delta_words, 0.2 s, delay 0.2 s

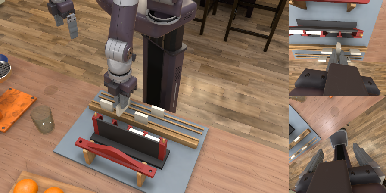R -285 634 922, 0 100 0, -66 0 76, 94. L -67 726 635, -1 100 0, -84 -1 54, 11. Base. Camera 892, 1 74 67, 100 -1 0

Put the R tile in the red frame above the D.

R right 0 tipaway 0 L left 1 up 15 near 32 cw 54 close 11 B500500500
